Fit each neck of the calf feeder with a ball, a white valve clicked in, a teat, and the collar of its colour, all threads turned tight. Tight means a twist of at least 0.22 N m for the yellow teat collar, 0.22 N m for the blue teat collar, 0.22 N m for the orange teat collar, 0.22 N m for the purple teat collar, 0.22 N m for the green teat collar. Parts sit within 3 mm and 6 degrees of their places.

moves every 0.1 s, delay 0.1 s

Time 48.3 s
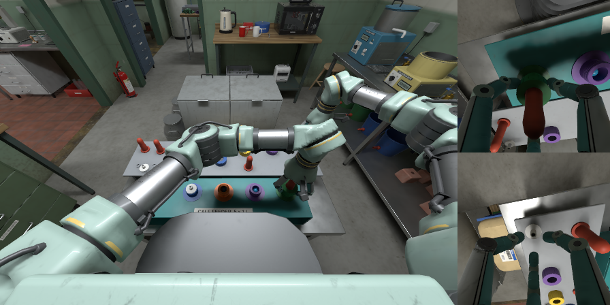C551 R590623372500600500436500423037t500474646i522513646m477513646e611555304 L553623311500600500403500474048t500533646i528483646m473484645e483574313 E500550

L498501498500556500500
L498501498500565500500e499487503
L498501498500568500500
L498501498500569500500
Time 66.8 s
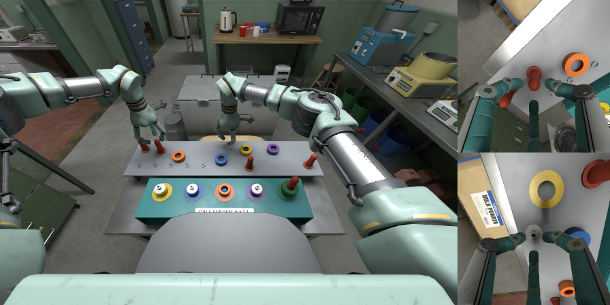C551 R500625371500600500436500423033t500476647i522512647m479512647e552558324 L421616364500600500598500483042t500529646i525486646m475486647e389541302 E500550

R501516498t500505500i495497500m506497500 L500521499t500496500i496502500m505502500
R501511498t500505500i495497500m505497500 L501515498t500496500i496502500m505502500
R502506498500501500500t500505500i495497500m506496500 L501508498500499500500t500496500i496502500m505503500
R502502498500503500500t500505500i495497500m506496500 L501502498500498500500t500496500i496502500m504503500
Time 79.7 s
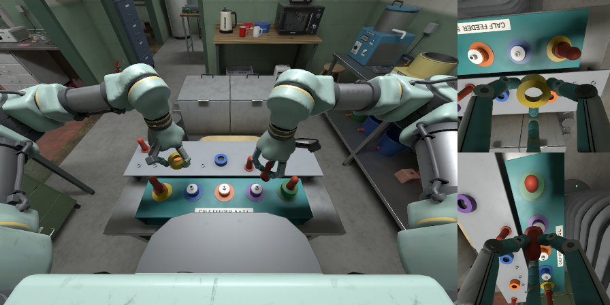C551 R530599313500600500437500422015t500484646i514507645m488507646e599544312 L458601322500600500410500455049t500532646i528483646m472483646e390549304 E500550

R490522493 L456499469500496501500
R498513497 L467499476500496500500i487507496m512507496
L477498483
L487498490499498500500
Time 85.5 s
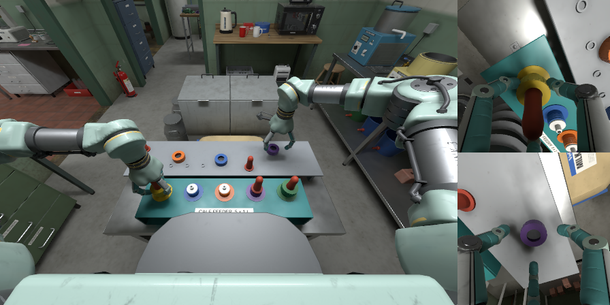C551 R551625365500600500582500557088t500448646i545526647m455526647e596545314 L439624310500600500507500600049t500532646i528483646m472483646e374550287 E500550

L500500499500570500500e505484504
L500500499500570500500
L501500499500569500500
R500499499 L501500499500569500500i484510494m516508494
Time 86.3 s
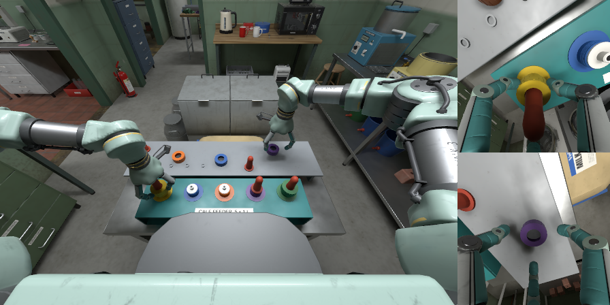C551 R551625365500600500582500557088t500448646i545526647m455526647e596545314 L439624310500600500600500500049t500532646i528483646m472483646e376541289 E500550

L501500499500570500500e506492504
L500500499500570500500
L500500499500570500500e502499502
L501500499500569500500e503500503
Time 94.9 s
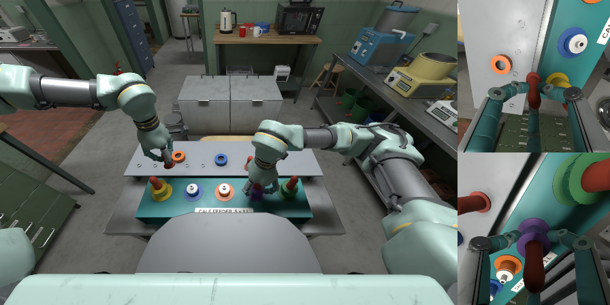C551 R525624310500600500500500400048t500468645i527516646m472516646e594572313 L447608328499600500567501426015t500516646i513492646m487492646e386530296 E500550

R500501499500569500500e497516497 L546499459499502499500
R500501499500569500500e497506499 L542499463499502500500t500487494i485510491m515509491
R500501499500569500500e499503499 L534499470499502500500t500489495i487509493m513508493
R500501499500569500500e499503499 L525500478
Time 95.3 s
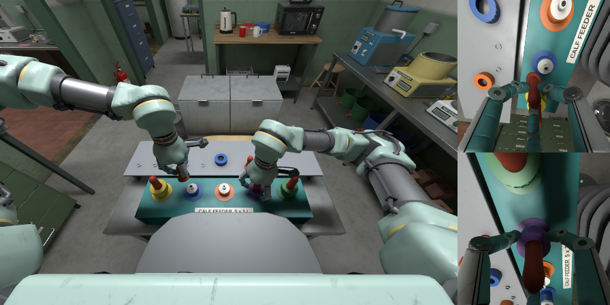C551 R525624310500600500429500430048t500467646i527516646m472516646e593577312 L462607315499600500566500425015t500515646i513492646m487492646e395528303 E500550

R500501499500566500500e500503499 L515500486500502499500
R500501499500560500500 L507501492500501499500
R500500499500547500500
R500500499500528500500
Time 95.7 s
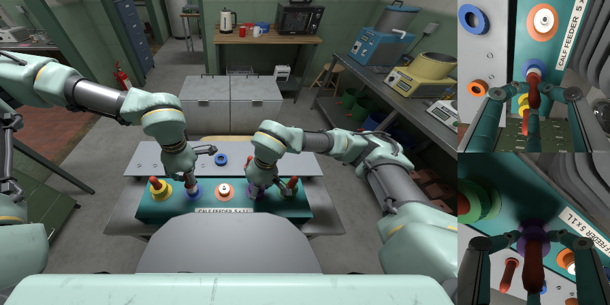C551 R525624310500600500400500496048t500467646i527516646m472516646e593578312 L467608310500600500564500423015t500516646i513492646m486492646e400528307 E500550

hold
R501500499500504500500t500516495i482490493m519488492
hold
hold
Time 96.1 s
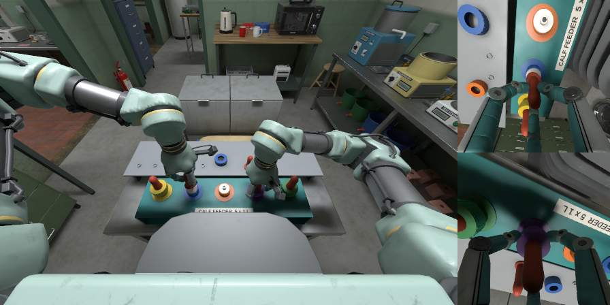C551 R525624310500600500401500513048t500467646i527516646m472516646e593580312 L467608310500600500564500423015t500516646i513492646m486492646e400528307 E500550

R501500499500502500500t500512496i486492495m515491494 L500504499t500490495i488509493m513507493
R501501499500503500500t500504499i495497499m505497499 L500509499t500491496i489508494m512506494
R501501499500504500500t500499500i501500500m499500500 L500512499i490507494m511505494
R501499499t500498500i501501500m498501500 L500511499t500492496i491507495m510505495
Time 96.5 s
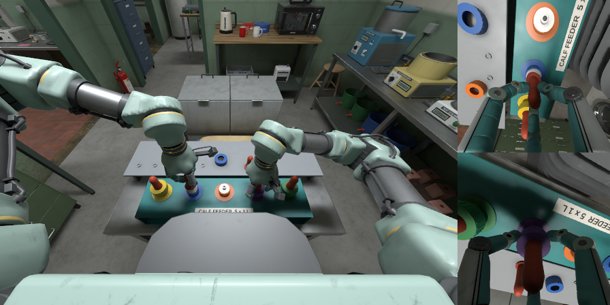C551 R525624310500600500401500515050t500467646i528516646m471517646e593580312 L467610310500600500564500423015t500516646i513492646m486492646e400529307 E500550

R501493499500499500500t500497500i502502500m497501500 L500510499m509505495
R500483499500494500500t500497500i502502500m497501500 L500509499i491506495
R500468499500488500500 L500508499
R500456500500484500500i502501500 L500509499t500491496i489507494m511506495
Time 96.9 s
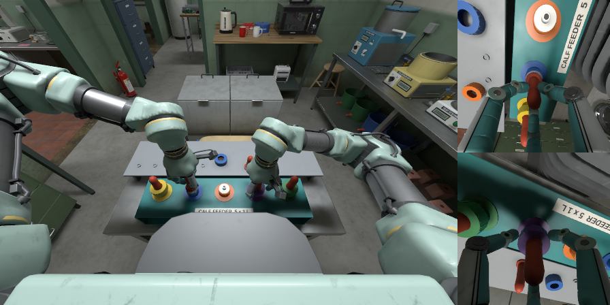C551 R525621310500600500401500513056t500463646i530518646m468518646e593579312 L467613310500600500564500423016t500516646i514492646m486492646e400531308 E500550

R499447505500482500500t500499500i503501500m498501500 Lt500492497i490507495m509505496
R499445513500481500500t500498501 L500501499t500493497i491507495
R497459531500481500500i502501501m499501501 Lt500492496
R495478550500481500500m499501501 Lt500490496i489508494m511506495
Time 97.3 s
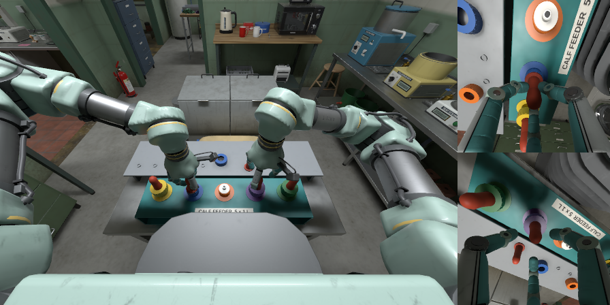C551 R524604313500600500400500492061t500461646i533519646m467519646e592566316 L467615310500600500564500423018t500517646i514491646m485492646e401533309 E500550

R494499562500481500500 Lt500489495i488509493m513507494
R494513564500481500500 Li487510493m513507493
R496525553500481500500
R497532539501481500500
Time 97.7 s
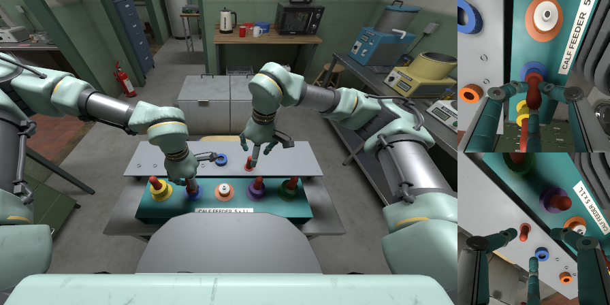C551 R522604333500600499405499470063t500461647i534520647m466520647e590558317 L467615310500600500564500423018t500517646i515491646m485492646e401533309 E500550

R499531522501483500500
R499525510501486500500
R500515503501491500500
hold
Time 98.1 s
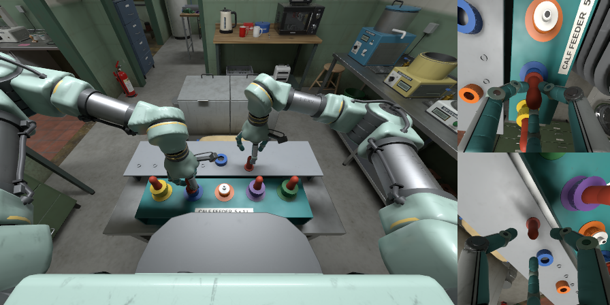C551 R521614341500600499412500452063t500461647i534520647m466520647e587561318 L467615310500600500564500423018t500517646i515491646m486492646e401533309 E500550

hold
hold
hold
R500511499t500505500i495497500m505497500 L500500499500499500500t500494498i493505497m507503497
R500522499 L500500499500497500500t500501500i499500500m501500500
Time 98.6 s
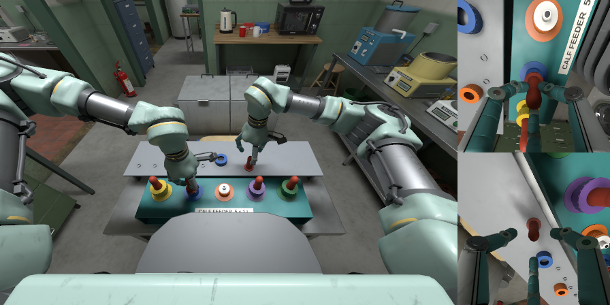C551 R521615341500600500413500450063t500461647i534520647m466520647e587562318 L467615310500600500564500423018t500517646i515491646m486492646e401533309 E500550

R500529499t500505500i495497500 L500500499500496500500t500502500i501499500m499499500
R500526499t500505500i495497500m505497500 L500499499500495501500t500503500i502499500m498499500
R500521499t500505500i495497500m505497500 L500493499500487501500t500503500i503498500m497498500
R500515499t500505500i495497500m505497500 L500485499500478500500t500508500i507496500m493496500
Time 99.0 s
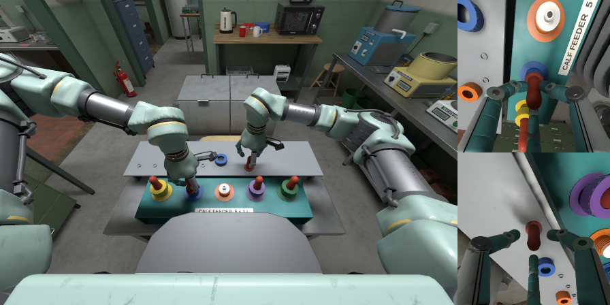C551 R521622341500600500413500450052t500466647i529517647m470517647e587568317 L467615310500600500567500425021t500519647i516490647m484491646e401533309 E500550

R500509498500499500500t500505500i495497500m505497500 L500472499500466500500t500515500i514492500m486492500
R500503498500498500500t500505500i495497500m505497500 L499463501500457500500t500521500i519489500m481489500
R500500498500497500500t500505500i495497500m505497500 L492464514500451500500t500524500i522487500m477487500
R500499499500496500500t500505500i495497500m505497500 L484471529500449500500
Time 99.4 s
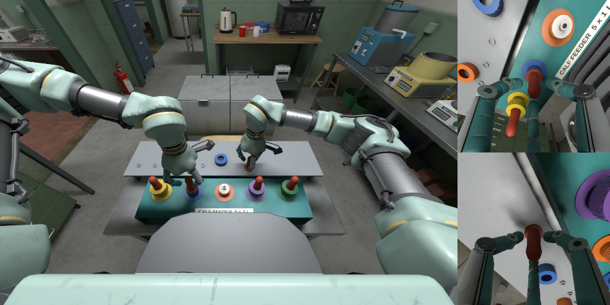C551 R521627341500600500414500449037t500473647i522513647m477513647e587570316 L467608310500600500588500452051t500535647i529483647m472484647e399531307 E500550

R500499500500496500500t500505500i495497500m505497500 L477484543500448500500
R500499500500496500500t500505500i495497500m505497500 L473494550500448500500
R500499499501497500500t500505500i495497500m505497500 L471502553500449501500
R500498499501497500500t500505500i495497500m505497500 L470507553500449501500i501500500
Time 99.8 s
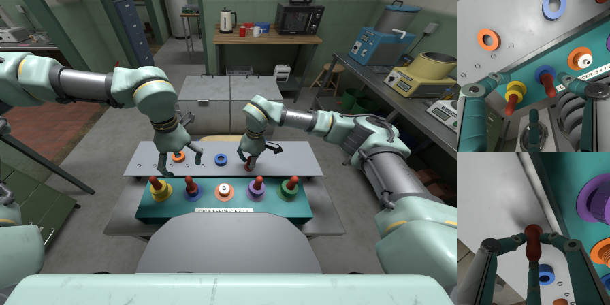C551 R521628341500600500416500446025t500479647i517510647m482510647e587570317 L462601320500600500600500504086t500551647i544474647m456475647e394530303 E500550

R501498499500497500500t500501500i498499499m502499499 L471513551501449501500
R501499499500496500500t500505497i493496496m507496496 L472520549501449501500
R501499499500496500500t500509495i488493493m512493493 L475530545501449501500
R500498499t500511495i485492492m514492492 L478537539501449500500
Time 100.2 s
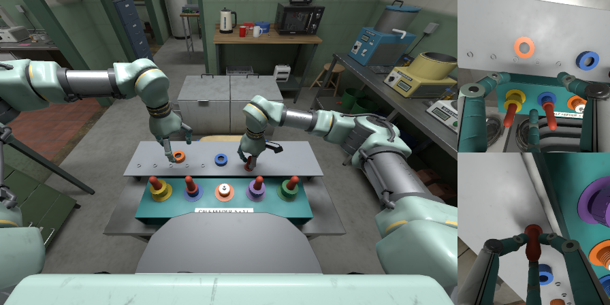C551 R521627341500600500418500442020t500481647i515509647m485509647e587570317 L450605340500600499575500566087t500552647i545474647m455474646e392535303 E500550

R500493499500498500500i486492492 L484541528501449500500
R500487498 L490540518501450500500
R499476496500500500500 L495533508501456501500
R497467493500502500500 L498524503501464501500
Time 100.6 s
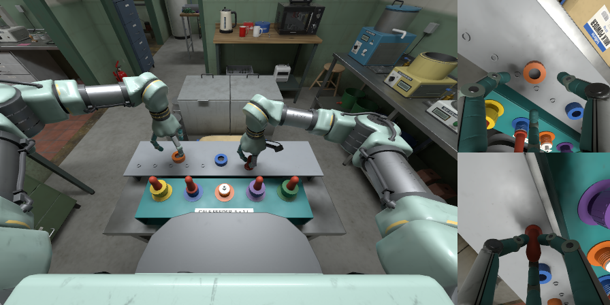C551 R521627341500600500420500440017t500483646i514508646m486508646e587568317 L444617351500600499532501595087t500552647i545474647m455474646e392546305 E500550

R490459485500503500500 L500513500501477500500
R481457476500504500500 L501505499500488500500
R471465464500504500500
R465476457500504500500
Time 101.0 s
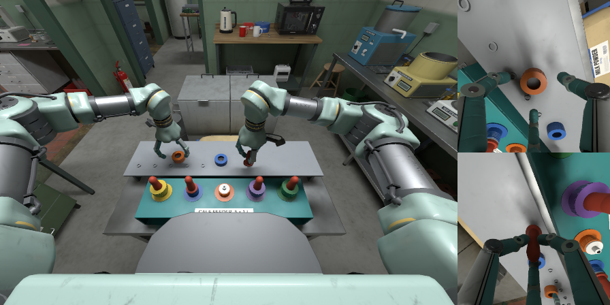C551 R518614337500600500418500442016t500483646i514507646m486508646e586561318 L443625353500600500492500600087t500552647i545474647m455474646e392551306 E500550

R462487452500504500500
R461494452500504500500t500507497i489495495m510493495
R464497455499504500500t500506497i491496496m508495496
R469498460499504500500
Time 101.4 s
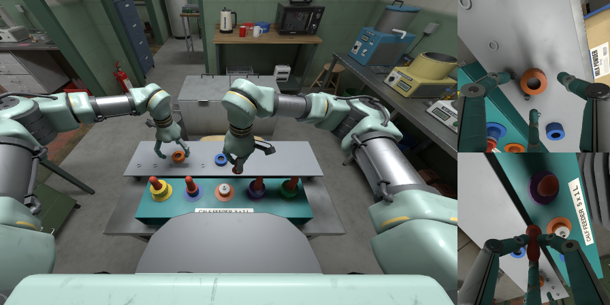C551 R508608324500600500416500446016t500483646i513507646m486508646e575560322 L444625353500600499491501600087t500552647i545474647m455474646e393551306 E500550

R477499469
R485499478500502501500
R492499488 L501498499
hold
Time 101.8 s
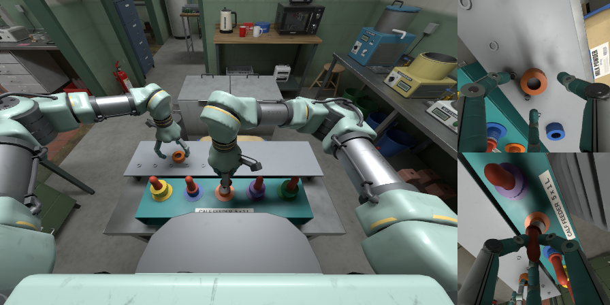C551 R497608311500600500414500449016t500483646i514508646m486508646e564562323 L444625353500600499491501600087t500552647i545474647m455474646e393551306 E500550

hold
hold
R501504498
R501509498
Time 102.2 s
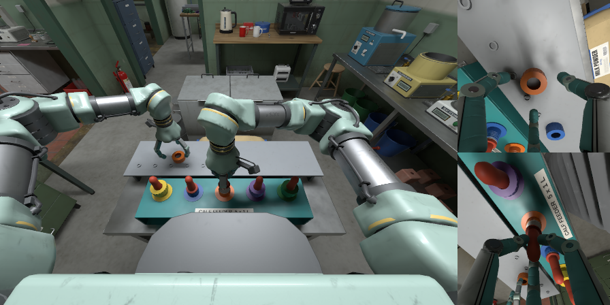C551 R496608310500600500414500450016t500483646i514508646m486508646e563563323 L444625353500600499491501600087t500552647i545474647m455474646e393551306 E500550

R502512498
R502512499
R502510499
R501509499
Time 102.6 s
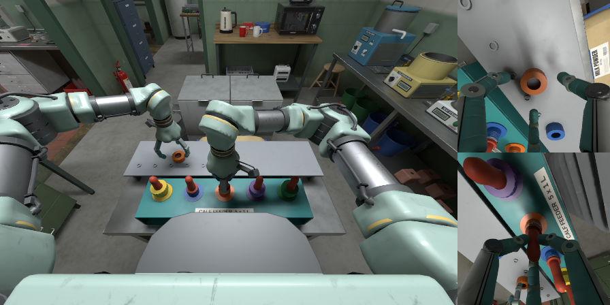C551 R496612310500600500414500450016t500483646i514508646m486508646e564565323 L444625353500600499491501600087t500552647i545474647m455474646e393551306 E500550

R501508498m508494495
R501509499t500508497i489495495m510493495
Rt500509496i488494494m511492494
hold
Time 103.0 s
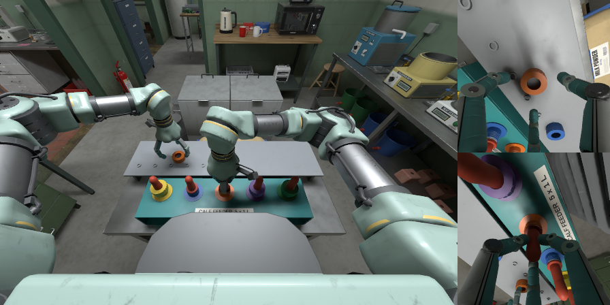C551 R496615310500600500414500450018t500482646i514508646m485508646e564567322 L443625353500600499491501600087t500552647i545474647m455474646e393551306 E500550

Ri488493493m512492493
Rt500510496i487493493m513492493
R501500499
hold
Rt500505498i493496497m507496497 L501503499t500492500i493504500m507504500
R501500499500499500500t500500499i499500500m501500500 L501512499t500488500i490506500m511506500
R501500499500497500500t500498500i501501500m499501500 L501519499t500488500i490506500
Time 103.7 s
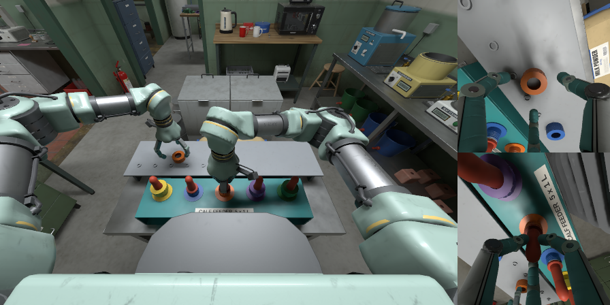C551 R496615310500600500414500450018t500482646i514508646m485508646e564568323 L444625353500600500491500600087t500551647i544474647m455474646e393551306 E500550

R501500499500496500500t500497500i502501500m498501500 L501521499t500488500i489506500m510506500
R501496499500489500500t500497500i503502500m497502500 L501518499t500497499i496502499m503502499
R501489499500477500500t500492500i509505500m493504500 L501513498t500491498i489506497m511506498
R501478499500461500500t500485501i516508500m486508500 L502508498501499500500t500497500i497502500m504502500
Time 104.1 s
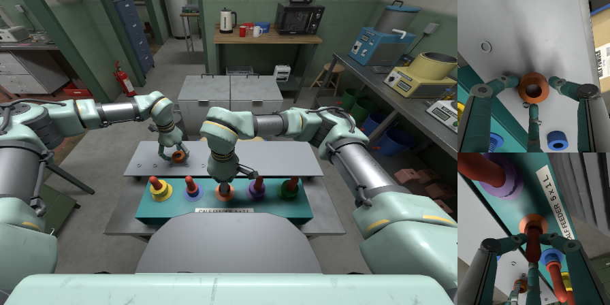C551 R496615310500600500415500447023t500479646i516510647m483509647e564567323 L444631353500600499491501600058t500536647i532481647m467481647e394556306 E500550

R501467498500445500500t500483501i517509500m484510500 L501503499501498500500t500494499i493504499m507504499
R509463499501435500500t500488500e510456501 L501502498500497500500t500489496i486508495m513508495e502504501
R525467499500430500500 L500501498500497500500t500483494i479512491m520512492e504499503
R542476499500428500500 L501501499500497500500e504499503
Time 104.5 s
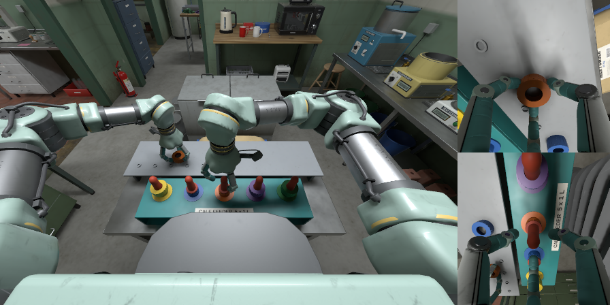C551 R496608310500600500449500414056t500463647i531518647m469517647e565555324 L444634353500600500490500599050t500533646i529483646m471483646e394557306 E500550

R555487499500428500500t500499500 L501500499500497500500t500485495
R561494499500428500500 L502497499500497500500
R562497499500428500500 L501492498
R561498499500428500500 L501482498500494501500
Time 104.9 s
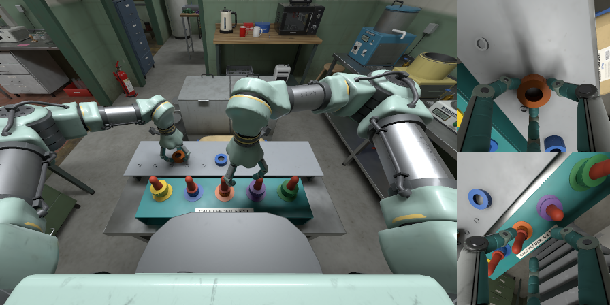C551 R513601310500600500539500408065t500460647i535520647m465520647e582544320 L444634353500600500486500599049t500532646i528484645m472483645e394556307 E500550

R560499498500429500500 L501470498500487500500
R559499498500431500500 L504460496500480500500
R557499498500433499500 L508452492500477500500
R554501498500434499500e549487460 L514448488500476500500
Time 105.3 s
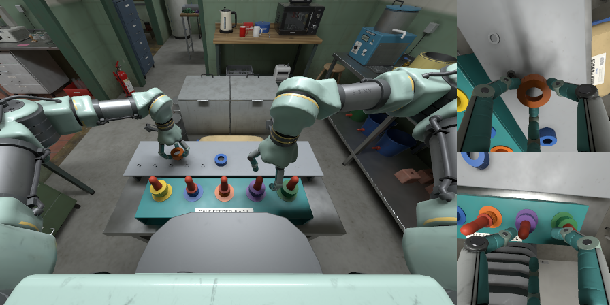C551 R533601310499600500594501467065t500460647i535520647m465520647e603538309 L444627352500600500474500596049t500532646i527484645m471484645e393552306 E500550

R550510498500433499500e541493463 L521448481500475500500
R542521499500430500500 L530451474500474500500
R528537499500428500500 L538459467499474500500
R513547499500427500500 L544469463499474500500
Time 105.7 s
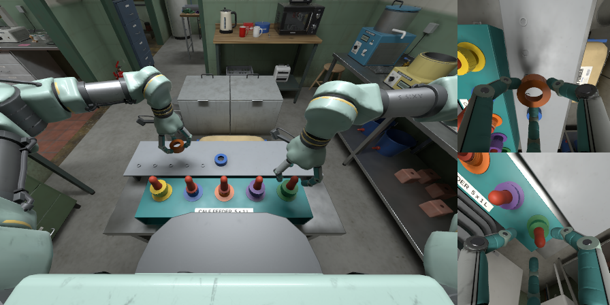C551 R548602310500600500594500533065t500460647i535520647m465520647e618535296 L449612349500600500450500587049t500532646i527484645m471484645e393544306 E500550

R504548499500427499500 L547480460499473500500
R500541499500430499500 L549488458500473500500
R499528499501438500500 L550494457500473500500
R499518498500450500500 L550497456500473500500
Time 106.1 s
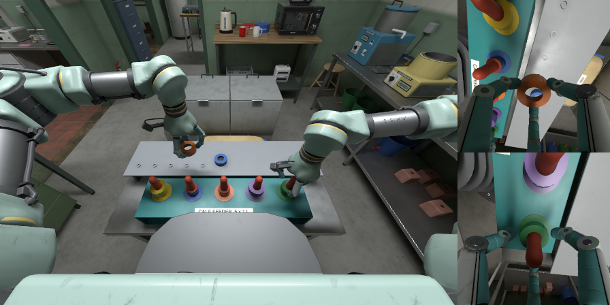C551 R553619310500600500528500596065t500460647i535520647m465520647e619540296 L466601335500600500424500564049t500532646i527484645m471484645e400541310 E500550

R500508498500469500500 L551498456500472500500
R500503499500485500500 L550499457499472500500
L545499461499472499500
L538499466499474499500
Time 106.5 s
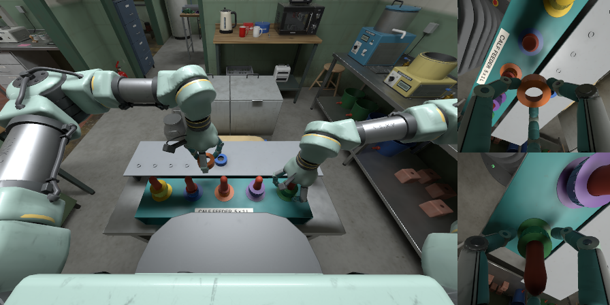C551 R553624310500600500484500599065t500460647i535520647m465520647e618541298 L481601322499600501409499541049t500532646i527484645m471484645e414544317 E500550

L528499474500477499500
L520499482500481500500
L510499490500488500500
L504498495
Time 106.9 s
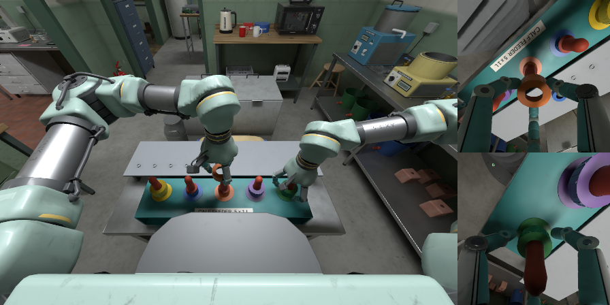C551 R553624310500600500482500598065t500460647i535520647m465520647e618541298 L494601312500600500401500513049t500532646i527484645m471484645e426548321 E500550

hold
hold
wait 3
R498498499 L498499499
R497498499
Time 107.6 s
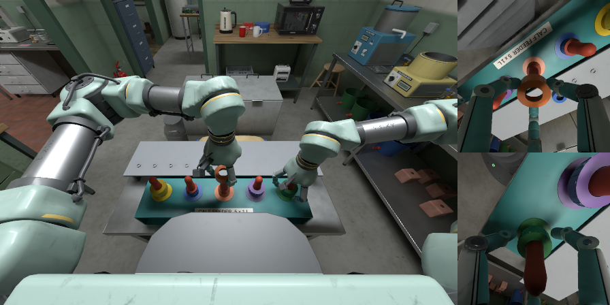C551 R553624310500600500482500598065t500460647i535520647m465520647e618541298 L496601310500600500400500505049t500532646i527484645m471484645e427548321 E500550

hold
L498499499
hold
hold
Rt500501500i499499500m501500500 L499500499
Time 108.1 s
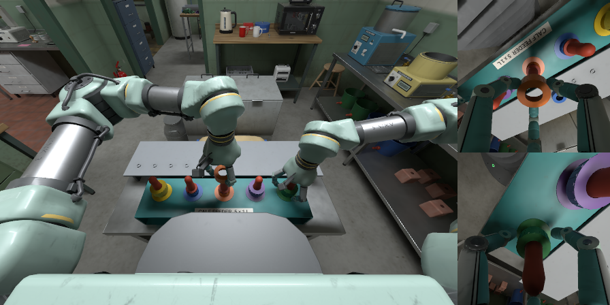C551 R553624310500600500483500598065t500460647i535520647m465520647e617541298 L495601310500600500400500505049t500532646i527484645m471484645e427548321 E500550

R499499499500502500500t500505500i495497500m504498500 L499504498
R499499499500505500500 L499510497
R499499499500512500500t500505500i495497500m504497500 L499519497
R499499499500521500500t500505500i495497500m504497500 L499527497
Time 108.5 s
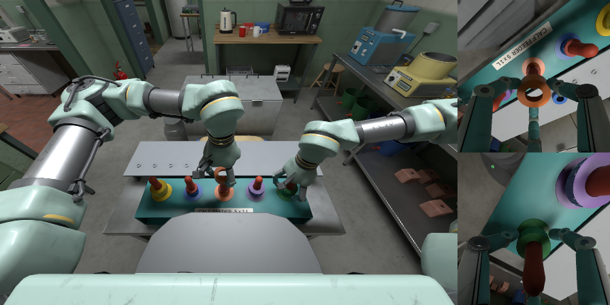C551 R553624310500600500486500599056t500464647i531518647m468519647e617541298 L495603310500600500400500505049t500532646i527484645m471484645e427549321 E500550

R499499499500536500500t500505500i495497500m504497500 L499532498
R499499499500551500500t500501500i495497500m501500500e503509499 L499534498
R499499499500560500500t500506498i491496497m508495497 L499531499
R500499499500564499500t500513495i483491493m516490493 L499528499
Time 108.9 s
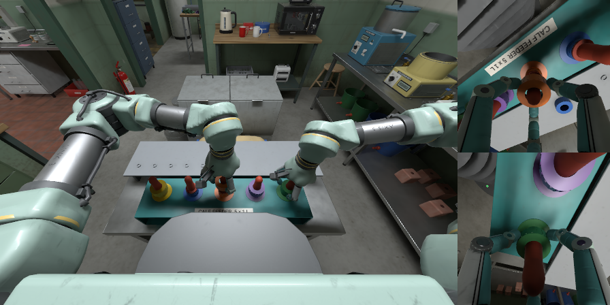C551 R553624311499600500529500596051t500466647i529516647m470518647e618544298 L495614310499600500400499505049t500532646i527484645m471484645e427557321 E500550

R500499498500565499500t500519493i477488489m523486490 L499522499
R500499498500566499500 L499517499
R499498498500566500500m521486491 L499511499
R499498498500566500500t500517494 L499508499500502500500
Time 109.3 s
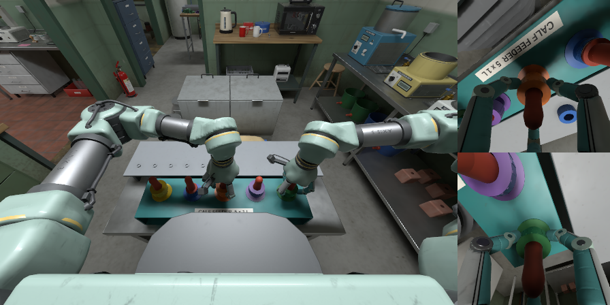C551 R553625310500600500582500557048t500468646i528515646m472517646e619548297 L496621310500600500400500505049t500532646i527484645m471484645e427563321 E500550

R499498498500566500500 L499504498500511500500
R499498498500566500500 L499501498500524499500
R499498498500566499500 L498501498500542499500
R499498498500565499500 L498501499500555500500
